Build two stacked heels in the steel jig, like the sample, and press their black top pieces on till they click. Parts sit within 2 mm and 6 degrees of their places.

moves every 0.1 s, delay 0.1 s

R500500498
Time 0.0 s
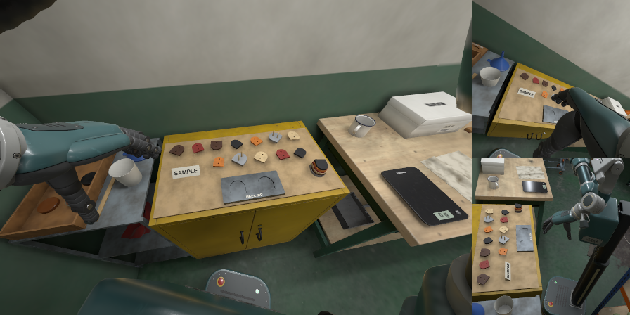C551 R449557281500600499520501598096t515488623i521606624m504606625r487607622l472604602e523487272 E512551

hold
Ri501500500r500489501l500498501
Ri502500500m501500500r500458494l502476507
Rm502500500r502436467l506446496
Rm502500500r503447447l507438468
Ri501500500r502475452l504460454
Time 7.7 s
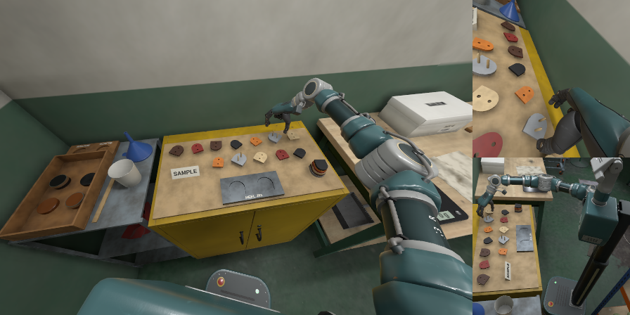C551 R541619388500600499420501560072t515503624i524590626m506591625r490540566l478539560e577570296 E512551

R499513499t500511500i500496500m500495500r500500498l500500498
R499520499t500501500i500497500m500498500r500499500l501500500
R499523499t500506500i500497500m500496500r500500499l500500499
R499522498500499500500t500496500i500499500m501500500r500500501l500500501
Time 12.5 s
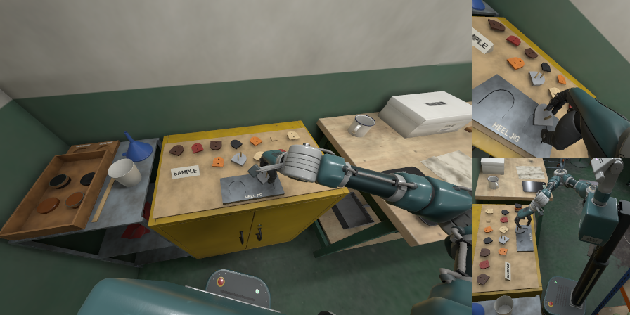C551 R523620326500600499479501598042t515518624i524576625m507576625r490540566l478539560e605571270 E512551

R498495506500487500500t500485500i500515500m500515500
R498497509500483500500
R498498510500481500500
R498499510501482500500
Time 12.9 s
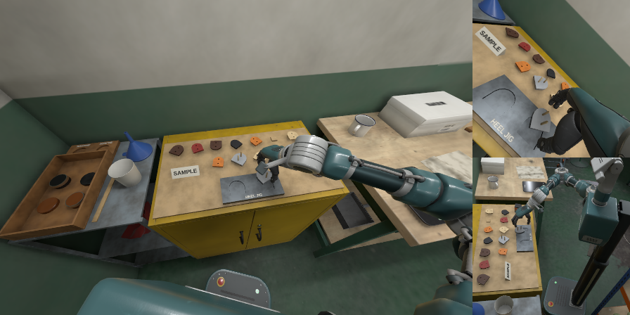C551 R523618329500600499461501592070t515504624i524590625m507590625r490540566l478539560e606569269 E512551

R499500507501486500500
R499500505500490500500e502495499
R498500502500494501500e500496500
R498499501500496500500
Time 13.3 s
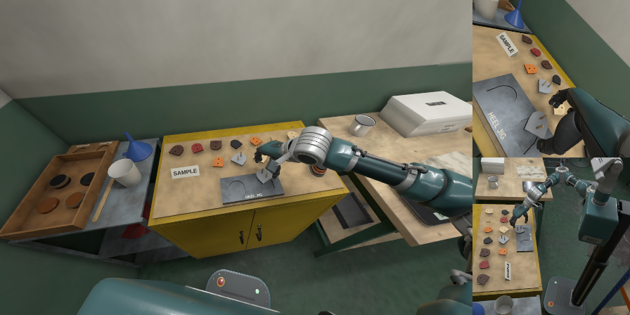C551 R523618332500600499444501583072t515503624i524590625m507591625r490540566l478539560e607568269 E512551

hold
hold
hold
R498506500t500504500i500499500m499499500
R498513500t501509500i500496500m499496500r500501499l500500499
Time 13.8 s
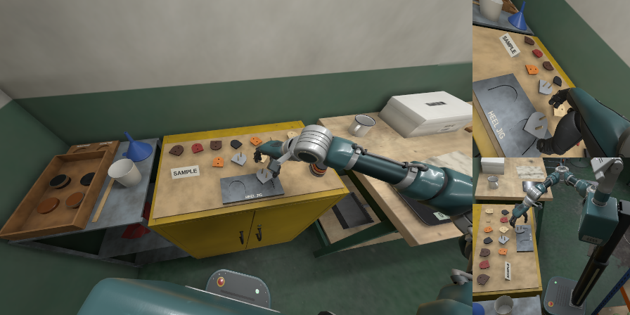C551 R522618332500600499442501582072t515503624i524590625m507591625r490540566l478539560e607567269 E512551

R498519500t500503500i500499500m500499500r501500500l501500500
R498521500t500508500i500496500m500496500r500500499l501500499
R498520500t500498500i500499500m500499500r500500501l501500500
R498517499
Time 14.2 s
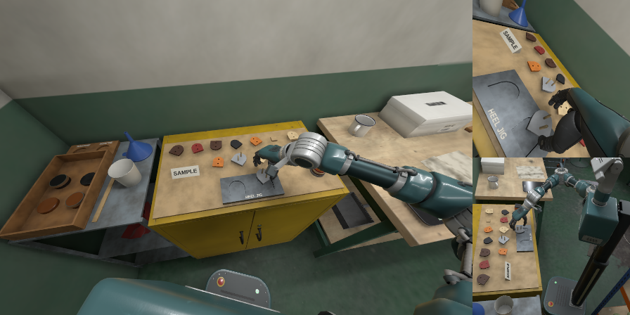C551 R522625332500600499443501582064t515509624i524588625m506588625r490540566l479539559e606571269 E512551

R499512499
R499508499t500503500i500497500m500497500
R499504500t500510500i500491500m500492500
R499502500t500513500i500488500m500488500
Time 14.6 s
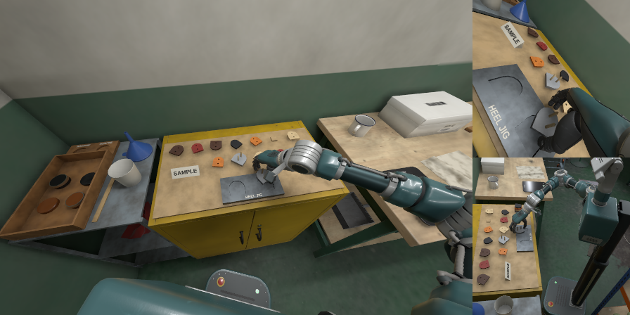C551 R522631332500600499443501582061t515509624i524585625m506586625r490540566l479539559e605574269 E512551

Ri500489500m500489500
Rt500506500i500498500m500499500r500500499
Rt501519497i499495499m500496498r500500497l500500498
Rt503530493i499490498m500491496l500500497
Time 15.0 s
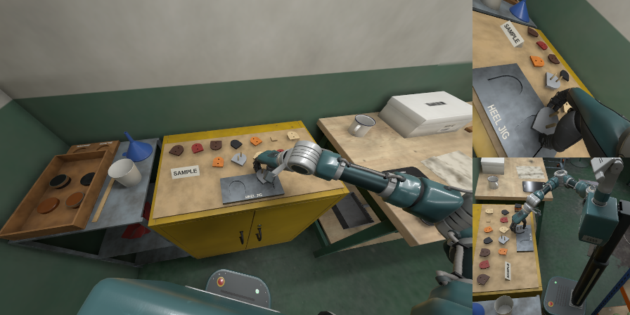C551 R522631333500600499443501582052t515513625i524579626m506579626r490540566l479539559e605574269 E512551

Ri498487498m500488497r500500497l501500497
Rt503529493i498483497m500484496r500500497l501501497
R498498498r500500497
R499494498r500500497l500500498
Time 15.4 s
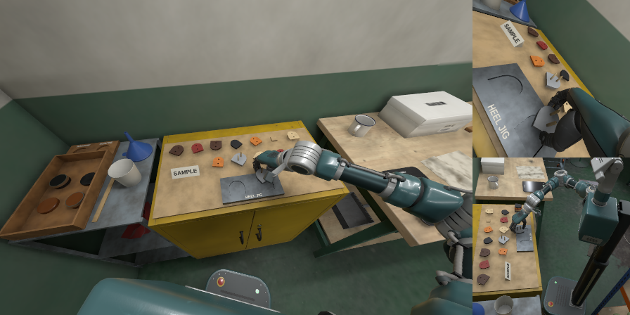C551 R522631333500600499443501582050t515517624i524581625m506581625r490540563l479539556e605574269 E512551

R499492497500502500500m500485497r500500497l500500498
R499494497500504500500
R499497495500508500500i499484498r500501497l500501498
R500498493500512500500
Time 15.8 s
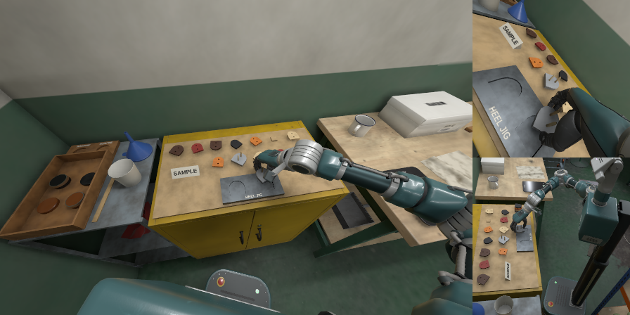C551 R522629332500600499446501584049t515516624i524580625m506580625r490540559l479540553e606574268 E512551

R500499490500515500500e500503498
R500499488500517499500t502529493r500501499l500501499e499504500
R499500488500517499500e498506501
R499499489500516500500e498506501
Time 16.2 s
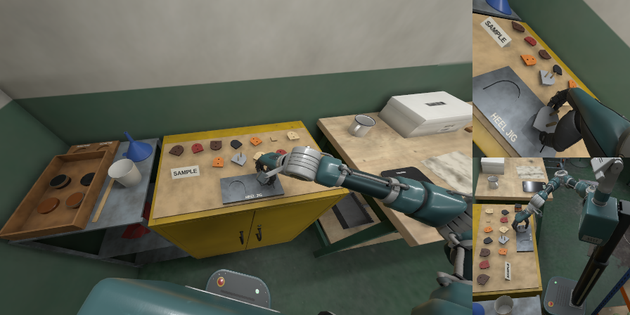C551 R523629328500600499466501594049t515516624i524580625m506580625r490541557l478541552e605576268 E512551

R500499492500513500500r499501499l500501499
R499500493500509499500
R499500495500506499500
hold
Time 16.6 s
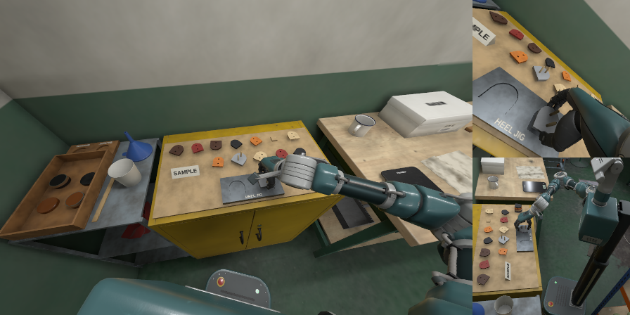C551 R523629325500600499481501598049t515516624i524580625m506580625r490542556l478542551e605577269 E512551

R499500498500502500500
hold
hold
R499499500
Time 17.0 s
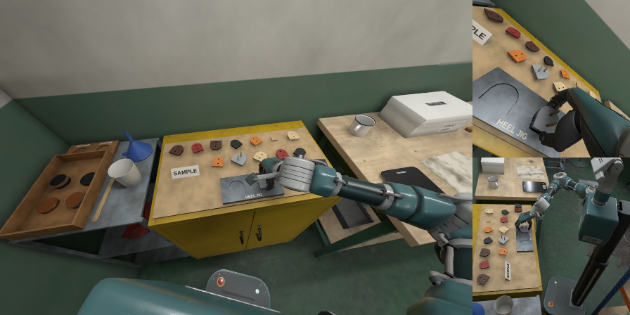C551 R523629324500600499485501599049t515516624i524580625m506580625r490542556l478542551e604578269 E512551

hold
R499500500
R499502500
R500504500500499500500
R500504499
R499503499
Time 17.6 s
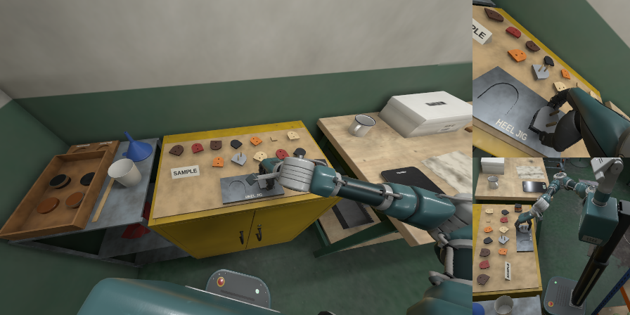C551 R523630325500600499484501599049t515516624i524580625m506580625r490542556l478542551e604578269 E512551

R498503499
R498503499t501515498i499492500m500492499
R499502499t499500500i500499500m500499500
R499501499t500499500i500501500m500501500
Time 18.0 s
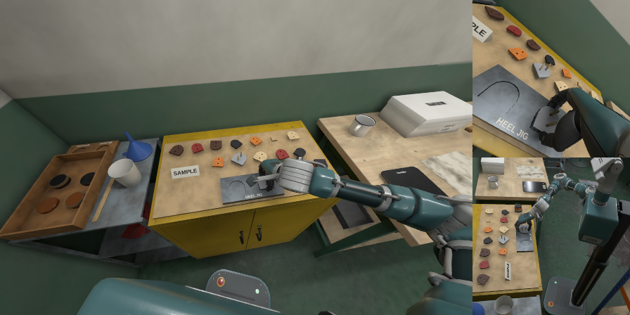C551 R523631324500600499484501599051t515515624i524581626m506581626r490542556l478542551e604579268 E512551

Rt500499500i500502500m500502500
Rt500499500i500503500m500502500
Rt500498500i500503500m500503500
Rt500492500i500506500m500507500r500500503l500498503
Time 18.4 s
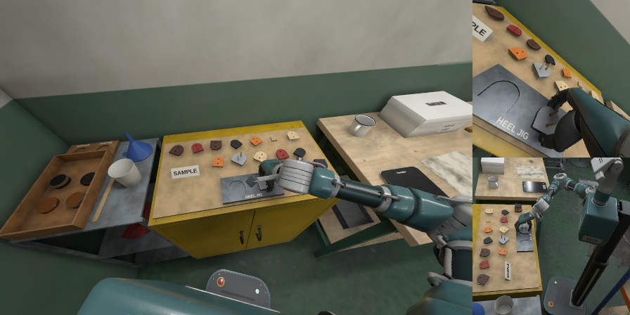C551 R523632324500600499484501599056t515513625i524584626m506583625r490542556l478542551e604579268 E512551

Rt500494500i499503500m500507500r500499504l500499503
Ri499501500m500504500r501497505l501498506
R499495499r500499506l501499503
R499487499
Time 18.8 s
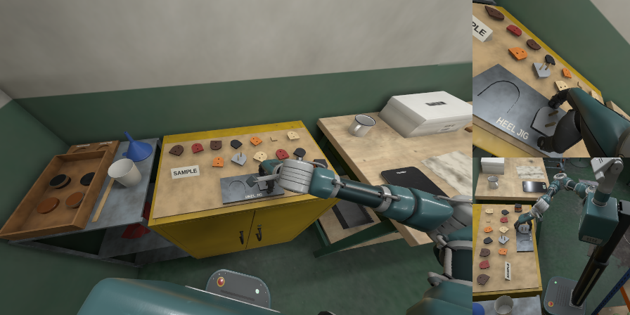C551 R523631324500600499484501599066t515507625i524587626m507589625r490540561l478540555e604579268 E512551

R498477500m500498500r500501503l500500502
R498470500t500501500m500497500r500500502
R495470503t500497500i500503500m500501500r500500502
R490478507500501500500l500500502e494488513
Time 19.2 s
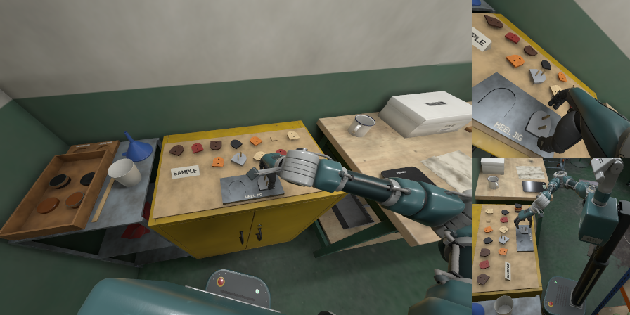C551 R523620325500600499484501599065t515507625i524587626m506587625r490540565l478540558e604574270 E512551

R482486515500502500500
R474491524
R467495531500502500500l501499501
R463498535500503500500
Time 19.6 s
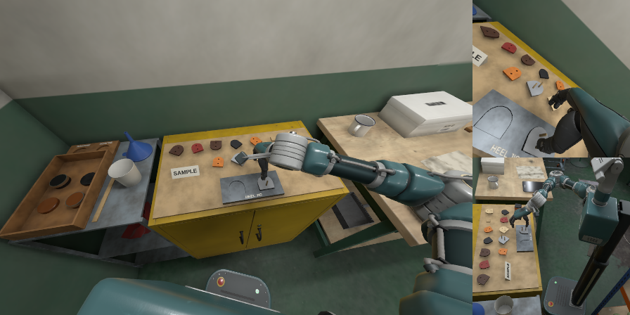C551 R515616333500600499485501599070t515504625i524589626m507590625r490540566l478540559e599572278 E512551

R460499537501503500500e459500535
R459499538501503500500e456498533
R459499538501503500500e456499529
R460500538501503500500e453500526
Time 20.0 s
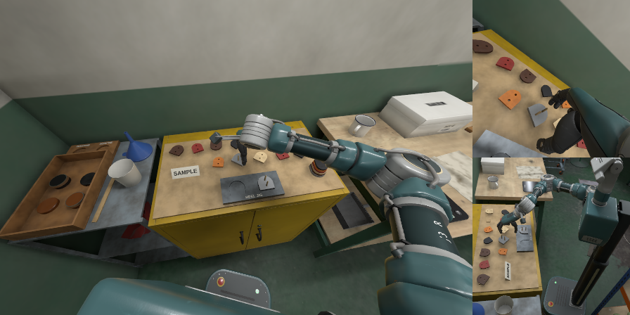C551 R497616350500600499490501600071t515504625i524589626m507590625r490540566l479539560e577572295 E512551

R460500538501503500500e454499522
R460499538501503500500e451497520
R462500536501503500500
R467501531501502500500
